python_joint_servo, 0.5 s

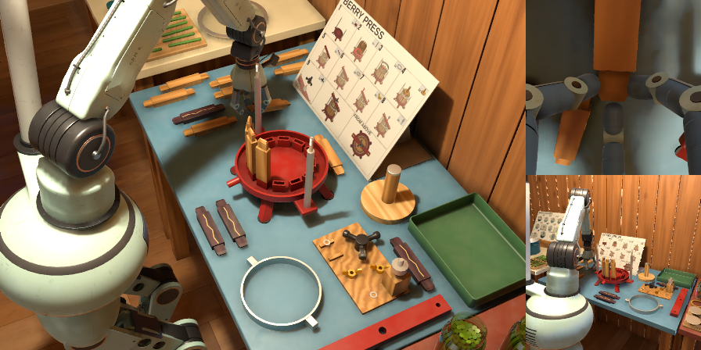R joints -27 37 101 -7 34 136, 429 232 56, 0 0 -100, -23 -97 0, 20, tips 0 -20 145, 16 11 145, -13 7 143. Torso joints 253. Base. Camera -53 -915 1136, 28 62 -73, 91 -42 -1
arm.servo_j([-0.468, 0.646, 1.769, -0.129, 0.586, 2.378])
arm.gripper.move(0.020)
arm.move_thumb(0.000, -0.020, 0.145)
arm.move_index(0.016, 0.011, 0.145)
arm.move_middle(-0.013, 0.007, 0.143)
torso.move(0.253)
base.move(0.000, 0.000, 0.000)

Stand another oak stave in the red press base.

arm.servo_j([-0.479, 0.508, 1.764, -0.109, 0.732, 2.363])
arm.gripper.move(0.003)
arm.move_thumb(0.000, -0.014, 0.144)
arm.move_index(0.011, 0.005, 0.143)
arm.move_middle(-0.011, 0.006, 0.143)
